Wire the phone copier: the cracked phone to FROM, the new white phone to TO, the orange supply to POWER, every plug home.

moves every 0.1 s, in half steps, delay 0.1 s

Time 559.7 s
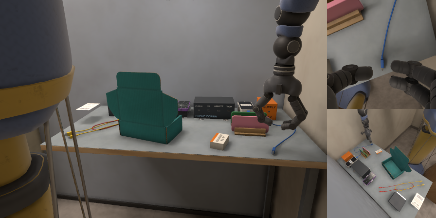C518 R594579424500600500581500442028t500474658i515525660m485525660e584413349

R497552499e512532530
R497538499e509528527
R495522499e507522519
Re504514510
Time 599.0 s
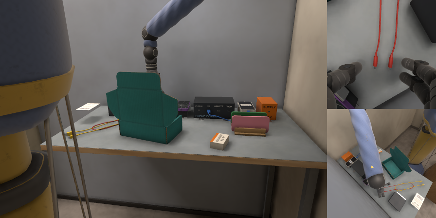C518 R483582546500600499439501579074t500451677i515547678m485547678e549443478

R498506497
hold
hold
hold
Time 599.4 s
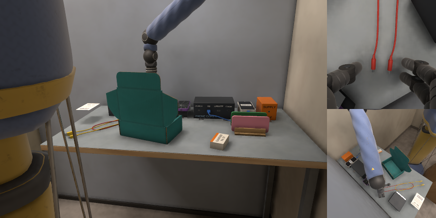C518 R483585546500600500439500579074t500451677i515547678m485547678e548444479

R508496486
R516496472497502499500
R523496458496502498500
R525502452496502498500
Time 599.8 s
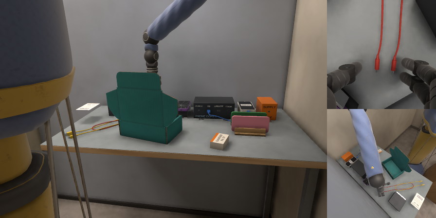C518 R485585542501600499440501580074t500451677i515547678m485547678e551444475

R518522464
R505540485499500498500
R488532512e473512528
R476510529e467504534
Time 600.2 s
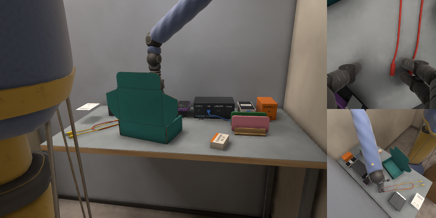C518 R488591537502600497440503580074t500451677i515547678m485547678e550446476

R474496530
R479496520
R488496515
R492498510m500501501
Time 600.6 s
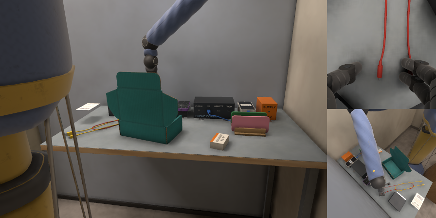C518 R484592543502600497440503580073t500451677i515547678m485546678e546447480

R493498504
hold
Rm500502500
Ri500501501
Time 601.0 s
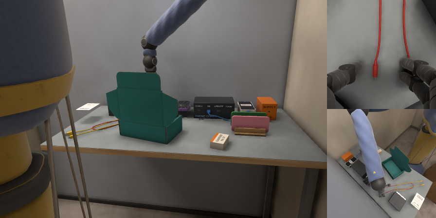C518 R483592544502600497440503580073t500451677i515547678m485546678e545447481

hold
Rt500505494i500494493m500495493
R502496496t500510489i500488483m500488483
R503496493501500502500t500512483i500488483m500488483
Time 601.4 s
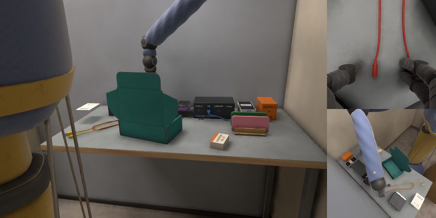C518 R483592544502600497440503580071t500452676i515546677m485546677e545447481

R505496492t500511487i500490489m500490489
R505496492t500508492i500490496m500490496
R503496493503500501500i500491499m500491499
R503496493t500503500i500494500m500494500
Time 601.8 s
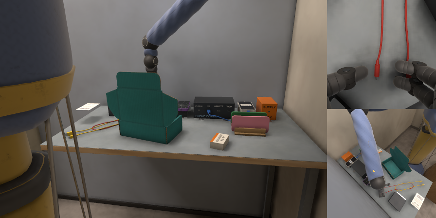C518 R484592543501600498440502580041t500467659i515531661m485531660e547447480

R505496492t500504501m500497500
R504496495501500502500t500498502
R502498496t500502498i500496498m500496498
R501496495t500504500i500500499m500500499
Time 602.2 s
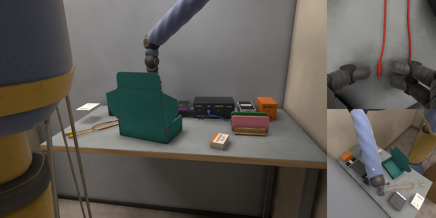C518 R485592543500600499440501580033t500469660i515525660m485525660e549447478

R500496496t500505498i500498499m500498499
R500496496t500507498i500496499m500496499
Rt500501500i500501501m500501501
hold
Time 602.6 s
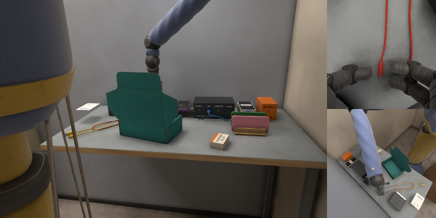C518 R485592542500600499440501580025t500474658i515522659m485522659e549447477

hold
R499510498503506501500i500499500m500500501
R498524497503512501500t500501500i500499500
R498524497m500499500
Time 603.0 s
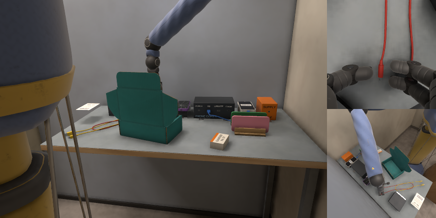C518 R485594542500600500443500582027t500474658i515523660m485524660e550447477

R497516499500504500500t500501500
R499510498
R498506497
hold
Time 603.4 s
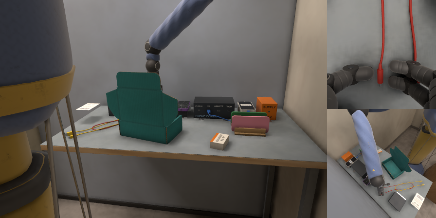C518 R485597542500600500445500584025t500475658i515522660m485523659e548449478

hold
R500500496i500501501m500501501
R498498497500498500500
hold
Rt500500501
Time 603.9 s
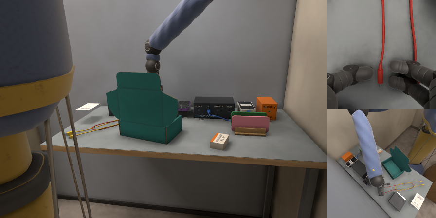C518 R485597542499600500445499583025t500475658i515523660m485523660e548449478

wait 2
Rt500505500i500495500m500496500
hold
Rm500495500
R500498496t500503500i500495500m500495500
Rt500503500i500495500
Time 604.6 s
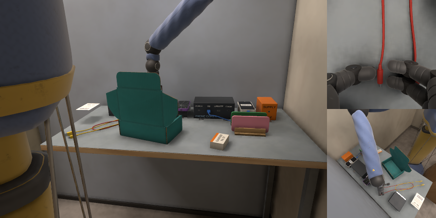C518 R485597542499600500445499583016t500480658i515518660m485519660e548449478

Rt500503500i500495500m500495500
Rt500503500i500495500m500495500
Rt500504500i500495500
Rt500504500i500495500m500495500
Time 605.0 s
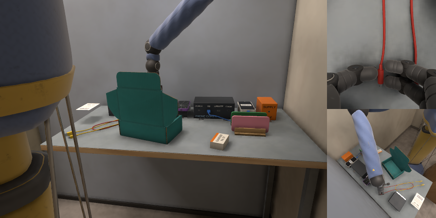C518 R485597542499600500445499583009t500483658i515513660m485514660e548449478

Rt500504500i500495500m500495500
Rt500499500i500495500m500501500
Rt500503499i500497499m500498499
Rt500509495i500493496m500493496
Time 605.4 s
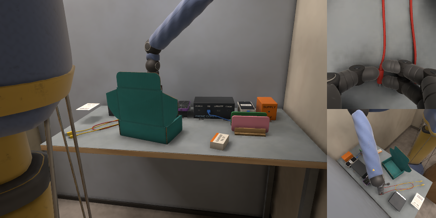C518 R485597542499600500445499583005t500484659i515509661m485512660e548449478

Rt500515491i500489493m500488494
Rt500516490i500488492m500487493
Rt500512493i500489494m500489494
Rt500510495i500491495m500490495
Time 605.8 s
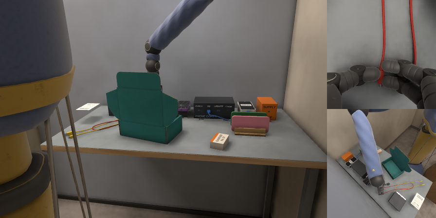C518 R485597542499600500445499583001t500487658i515509660m485512660e548449478

Rt500508496i500493496m500492496
Rt500506497i500494497m500494497
R500494496t500503498i500496498m500496498
R500488496t500502500i500497499m500496499
R499478498e498492504
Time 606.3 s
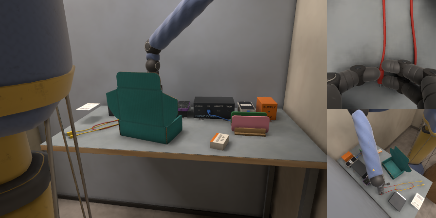C518 R485596542499600500445500583002t500486658i515509661m485512660e549449477

R497470499t500503499i500497498
R499466498
R499466498t500504497i500497498
R499472498t500505497i500496498m500496498
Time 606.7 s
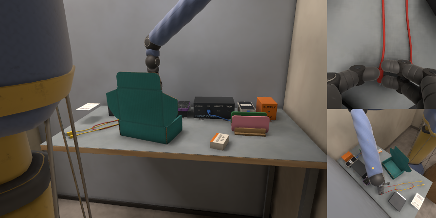C518 R485590542499600500445499583002t500485659i515509660m485511660e550446476

R498484497
hold
Rt500506497i500495498m500495498
hold
R503492493t500507496i500495497m500494497
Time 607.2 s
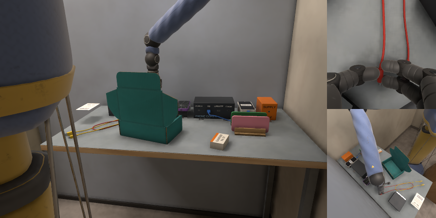C518 R485589542499600500445499583002t500485659i515509660m485511660e551446476

R506486487
R510476478t500509495i500494496m500493496
R511468468499502498500
R518462456
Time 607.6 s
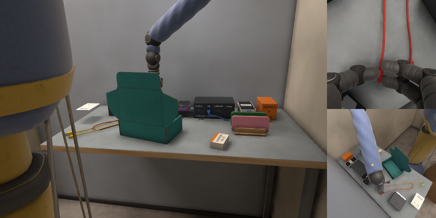C518 R487585539500600500445500583002t500486659i515508660m485511660e555444472

R528456438t500510494i500492496m500492496
R537458423
R541470414500498500500t500511493i500492495m500491495
R548484414499492498500
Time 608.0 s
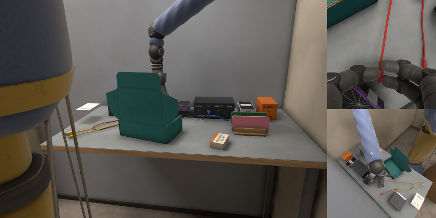C518 R494577525500600500445500584002t500486659i515508660m485511661e566442457

R557494421498484497500
R569500432497472495500t500512493i500490495m500490495
R581504448496458490500
R588506463495448489500t500513492i500490494m500489494
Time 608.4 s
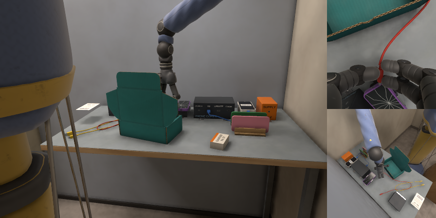C518 R505577510502600500435502576001t500486659i515508660m485511660e573441445

R590510475492444486500
R589514481492446486500t500515491i500489493m500488493
R579516484493452488500
R566518485495462491500
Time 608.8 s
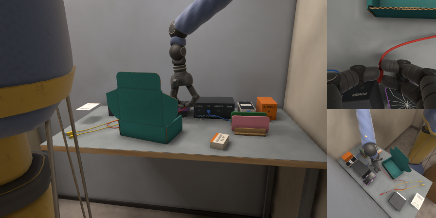C518 R525580505512599498411511545001t500486659i515508661m485511661e577440436

R548520490496474493500t500516490i500487493m500487493
R532518495497484495500
R521512496499490498500t500517489i500487492m500486492
R514506496499494498500
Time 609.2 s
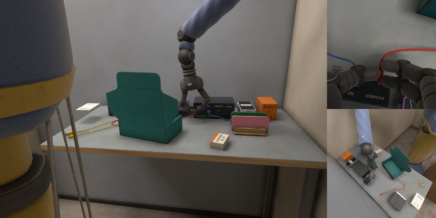C518 R537585503517598497404517523001t500486660i515508661m485511661e578440433

hold
hold
hold
hold
R498498504503500501500
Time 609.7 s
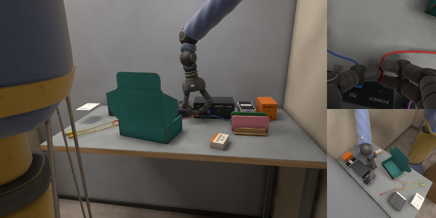C518 R539586503518598497404518521001t500486660i515508661m485511661e578440433

R499500510
R501500513502498499500
R498498513502498499500
R498498508
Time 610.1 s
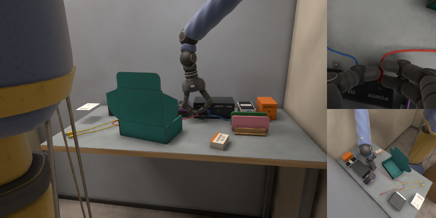C518 R539586505518598499404518521001t500486660i515508661m485511661e578441435

R500498504
R501498502
R501498502
R499500503
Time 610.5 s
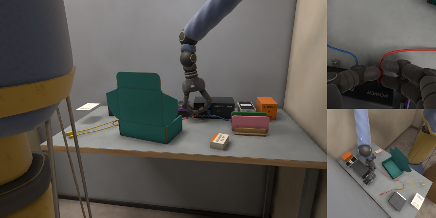C518 R539587507518598499404518521001t500486660i515508661m485511661e578441435

hold
R498498501
hold
hold
Rt500520486i500484490m500483490
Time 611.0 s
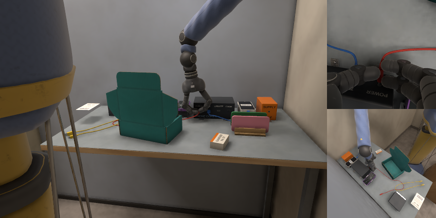C518 R539587507518598499404518521001t500486660i515508661m485511661e577441436

R500496500i500483489
R501496502
R502496503m500482490
R501498506
R502498508
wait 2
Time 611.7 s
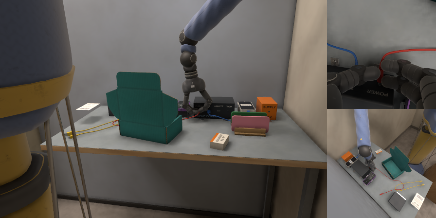C518 R540587508518598499404518521001t500486660i515508661m485511661e577441436

hold
hold
R500498500t500518487i500486490m500485491
R499498498t500508493i500496494m500494495
Rt500496499i500508498m500505498
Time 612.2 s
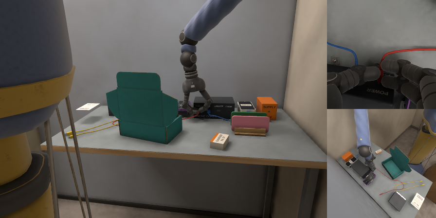C518 R540587508518598499404518521001t500486659i515508661m485511661e577441436

Rt500492500i500512499m500509499
R500500496497500495500t500491501i500512500m500510500
R500502493494498490500t500494500i500507501m500508501
R499506491493496488500m500504501
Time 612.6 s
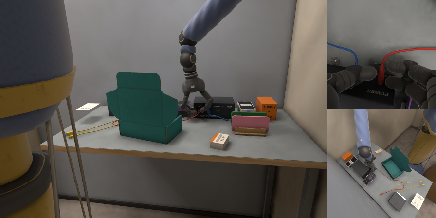C518 R540588508521598497404521520020t500478659i515520660m485520660e576442439

R499506491493496488500m500500501
Rm500499500
R500498496498500497500t500501500i500499500
hold
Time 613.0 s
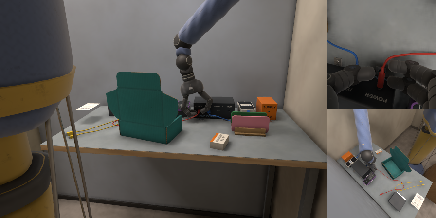C518 R540589507526596494405527517021t500478658i515521660m485521660e574443443

hold
Rt500504500i500496500m500496500
Rt500504500i500495500m500495500
Rt500504500i500495500m500495500
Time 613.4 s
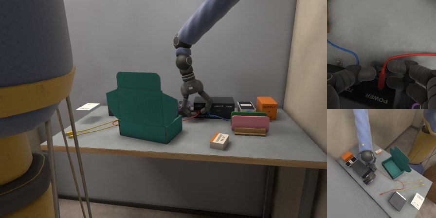C518 R540589507527596494405527517016t500480658i515518660m485519660e574443444

Rt500503500i500495500m500495500
R499496498t500503500i500495500m500495500
Rt500503500i500495500m500495500
Rt500498500i500494500m500501500
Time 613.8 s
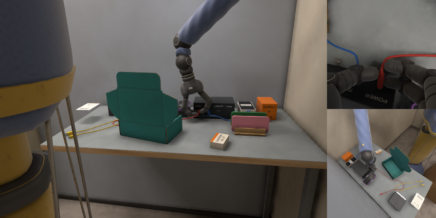C518 R540589507527596494405527517007t500484659i515513661m485514661e573443444

Rt500498500i500494499
Ri500493499
Ri500493499
Ri500493499
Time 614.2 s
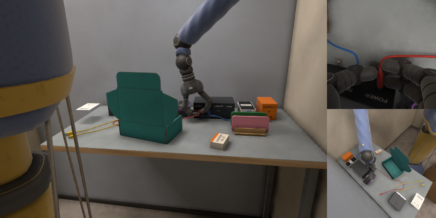C518 R540589507527596494405527517008t500481659i515509661m485515660e573443444

Rt500505498i500496497m500497499
Rt500513494i500491494m500491496
Rt500519489i500486490m500486492
Rt500520488i500484489m500485492
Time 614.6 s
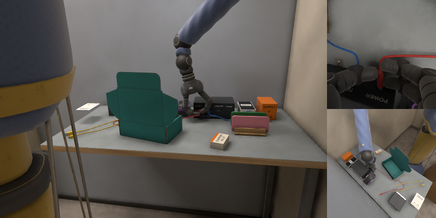C518 R540589507527596494405527518003t500484658i515507661m485513659e574443444

hold
hold
R496496500
R495496503
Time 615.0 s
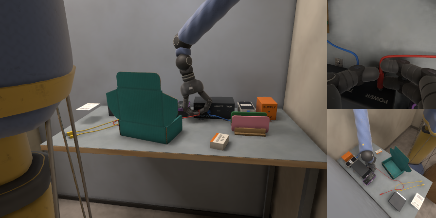C518 R540589507527596494405527517002t500485658i515507660m485512659e573443444

R496496505
R498494508
R499494510
R500496512
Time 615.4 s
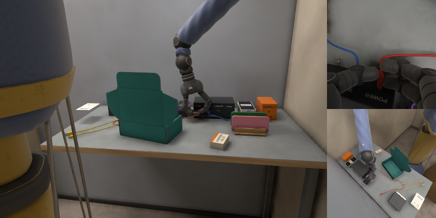C518 R540589507527596494405527518002t500485658i515507661m485512659e573443444

R499496514
R498496513
hold
hold
R498494504
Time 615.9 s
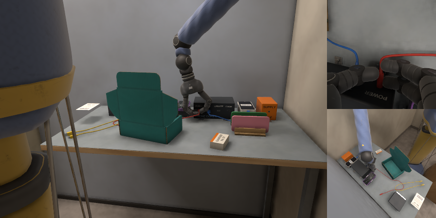C518 R540589508527596494405527518002t500485658i515507661m485512659e573443445

R497494499
R498496497
hold
hold
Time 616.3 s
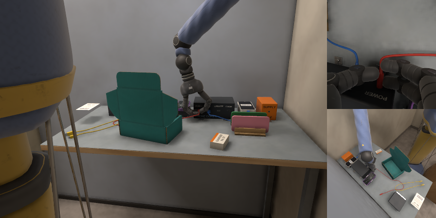C518 R540589508527596494405527518002t500485658i515507661m485512659e573443444

hold
R496496498
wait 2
Ri500483490m500486492
Rt500514491i500488492m500490494
Rt500503497i500501497m500500498
R499496498t500492500i500513499m500510500
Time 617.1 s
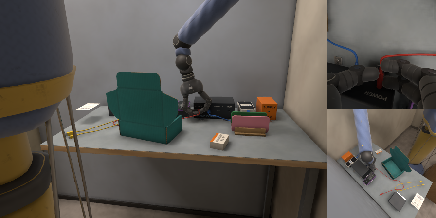C518 R540589508527596494405527518002t500485658i515507661m485512659e573443444

Rt500489502i500514499m500513501
Rt500488502i500516500m500513501
Rt500494501i500509501m500507501
Rt500499499m500502500
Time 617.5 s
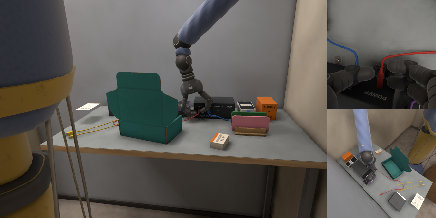C518 R540589508527596494405527517028t500474659i515523660m485524660e573443444

Ri500500501
Ri500499500m500499500
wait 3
R496488498
R492478495
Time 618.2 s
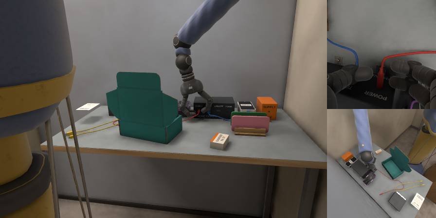C518 R540589508527596494405527517028t500474658i515524660m485525660e573443444

R490464495
R489454497
R479446508501504502500
R464440522504508502500
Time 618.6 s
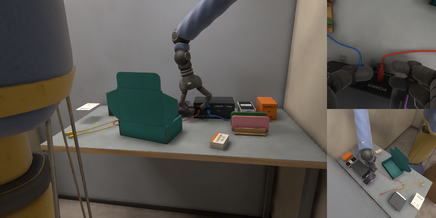C518 R539582507527596494405527518028t500474658i515524660m485525660e574442442

R444454539505512504500
R422476557505518509500
R410492567506522510500
R409496570506522510500e460504569
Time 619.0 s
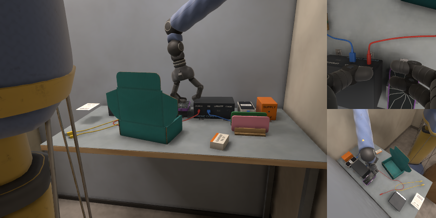C518 R524573518521598496407521529028t500474658i515524660m485525660e569443451

R411498566506520510500e456504569
R410494567506522510500e457504564
R410496564506522510500
R411496566507522512500
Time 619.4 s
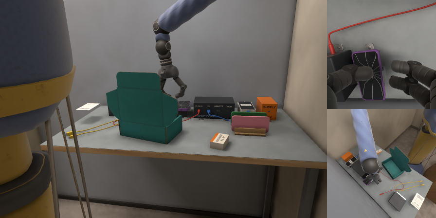C518 R505573533513599497412513545028t500474658i515524660m485525660e559443466

R411498566506522513500
R410498567506522513500
R416514563505520511500
R426538552504518510500e449522550
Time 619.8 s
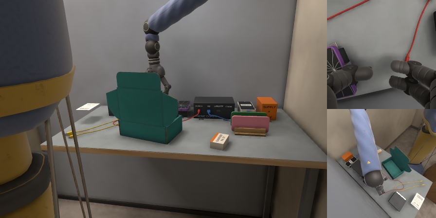C518 R485574548504600499420504560028t500474658i515524660m485525660e549447478

R451554535503512505500
R479554515
R496546500504502502500
R501534495
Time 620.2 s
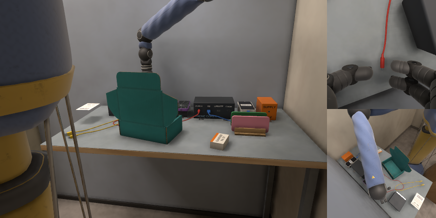C518 R476586555501600499424501565028t500474658i515524660m485525660e542452484

R501518497
R498506497
hold
hold
